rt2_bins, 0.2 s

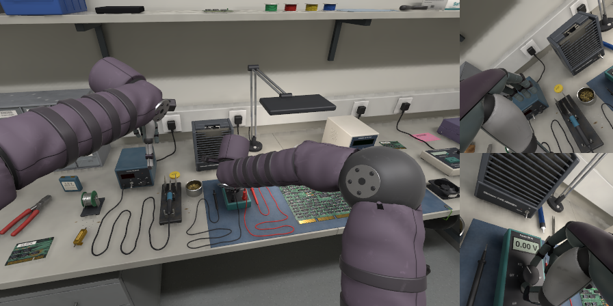R 690 -151 56, 0 0 -100, 92 -39 0, 13, tips 15 21 139, 16 62 140, 7 35 75, -9 32 65, -22 33 59. L 641 95 262, 0 0 -100, -100 0 0, 114, tips 15 24 137, 21 -109 141, 4 -109 140, -13 -110 136, -28 -111 118. Camera 61 -16 619, 82 -15 -55, -18 -98 0

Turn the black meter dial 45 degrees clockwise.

0 128 128 127 128 128 175 255 128 129 128 128 127 128 128 128 126 128 129 127 128 128 126 128 128 128 128 128 128 0 128 128 128 128 128 128 128 128 128 128 128 128 128 128 128
